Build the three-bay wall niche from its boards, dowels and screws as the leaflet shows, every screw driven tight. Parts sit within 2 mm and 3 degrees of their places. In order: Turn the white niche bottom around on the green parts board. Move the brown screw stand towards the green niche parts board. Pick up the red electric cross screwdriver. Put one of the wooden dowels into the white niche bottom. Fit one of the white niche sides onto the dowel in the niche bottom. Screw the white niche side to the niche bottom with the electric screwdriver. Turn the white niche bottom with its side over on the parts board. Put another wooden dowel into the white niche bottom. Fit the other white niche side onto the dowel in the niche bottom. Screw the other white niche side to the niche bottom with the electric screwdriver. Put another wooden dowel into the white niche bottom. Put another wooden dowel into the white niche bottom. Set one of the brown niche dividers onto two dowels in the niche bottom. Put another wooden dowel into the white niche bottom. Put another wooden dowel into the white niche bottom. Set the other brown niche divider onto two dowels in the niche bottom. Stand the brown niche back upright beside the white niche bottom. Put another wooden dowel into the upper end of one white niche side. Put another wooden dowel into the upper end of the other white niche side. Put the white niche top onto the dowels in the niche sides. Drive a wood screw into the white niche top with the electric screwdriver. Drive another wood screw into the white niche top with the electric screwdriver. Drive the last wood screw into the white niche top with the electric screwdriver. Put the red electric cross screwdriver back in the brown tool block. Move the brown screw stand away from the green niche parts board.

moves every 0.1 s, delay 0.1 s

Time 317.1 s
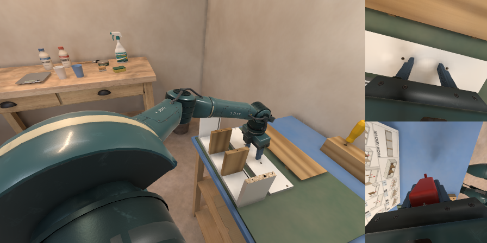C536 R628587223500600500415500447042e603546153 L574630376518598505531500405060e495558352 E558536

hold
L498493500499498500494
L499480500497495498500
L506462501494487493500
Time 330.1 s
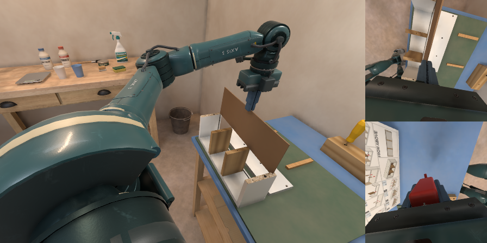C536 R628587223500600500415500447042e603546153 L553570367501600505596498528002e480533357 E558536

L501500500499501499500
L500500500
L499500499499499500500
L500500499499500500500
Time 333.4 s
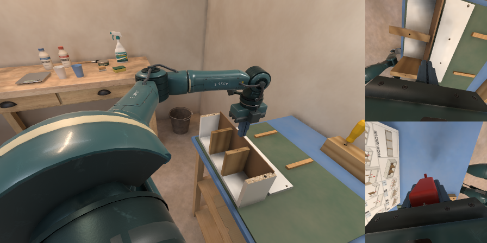C536 R628587223500600500415500447042e603546153 L553599368502600502596497528002e477544357 E558536

L500505500
hold
L500502500
hold
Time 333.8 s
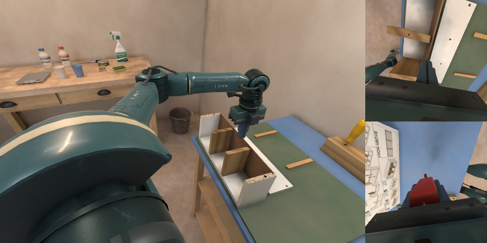C536 R628587223500600500415500447042e603546153 L553600368502600502596497528002e477545357 E558536

hold
E493501
E473507
E443514
E410523
E382531
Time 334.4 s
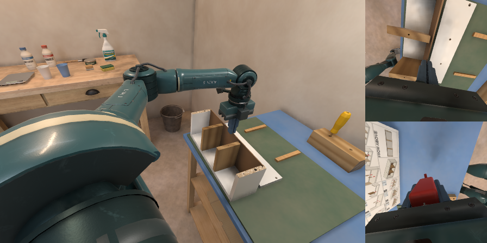C537 R628586236500600500421500439042e610545164 L539599373502600502593497537002e465544355 E552537

E361536
E350539
E351538
E365535
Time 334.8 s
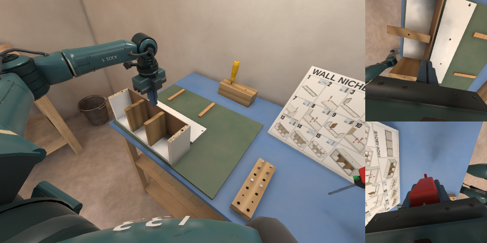C546 R599583314500600500472500404042e627542246 L446596372501600503553497585002e396541313 E516546

E388529
E419521
hold
hold
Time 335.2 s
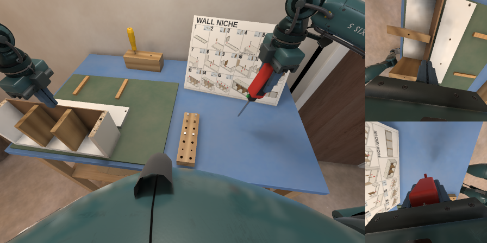C553 R550581353500600500519500402042e606540304 L388594336499600503509497600002e370539261 E489553

hold
hold
hold
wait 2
L500503499500500500516
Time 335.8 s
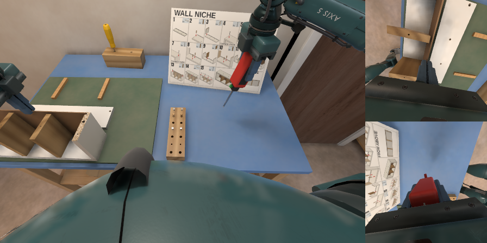C554 R545580355500600500523500403042e603540309 L383594331499600503505497600002e369539256 E487554

hold
hold
hold
L500496500
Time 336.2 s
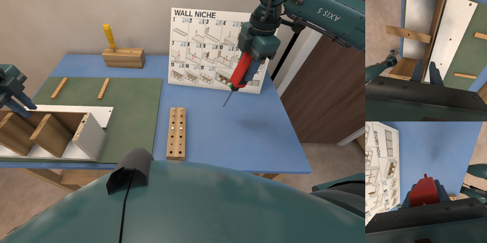C554 R545580355500600500523500403042e603540309 L384595331499600503505497600018e369539255 E487554

L500484500
L506474501
L524473504
L543481507500502500500e507491516
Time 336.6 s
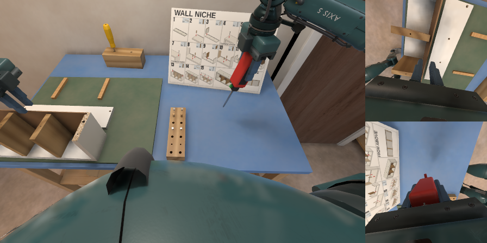C554 R545580355500600500523500403042e603540309 L384588331499600503505497600018e369537256 E487554

L555490509501508500500
L559497509501514500500
L560501509502520501500
L560504509503524501500
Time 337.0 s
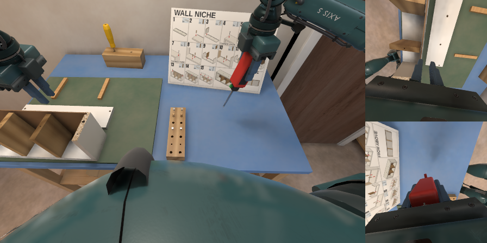C554 R545580355500600500523500403042e603540309 L406583334499600504516496599018e373535265 E487554

L560506509503526501500
L560507510503527501500
L560509510503528502500
L560511509503529503500
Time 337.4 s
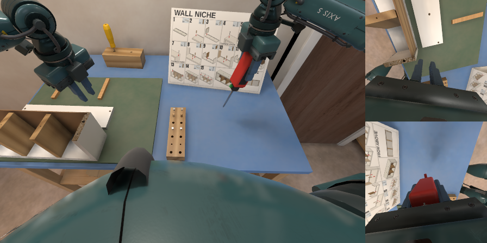C554 R545580355500600500523500403042e603540309 L432585338499600509551493586018e383536277 E487554

L558512509503529503500e533500528
L558513510503529503500
L559515510504530503500
L558518509504530503500
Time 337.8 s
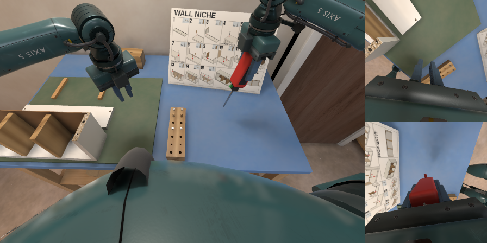C554 R545580355500600500523500403042e603540309 L458591342499599513583493555018e398537290 E487554

L556520509504529504500
L555524509504527505500
L552529509503524504500
L544533507502519503500
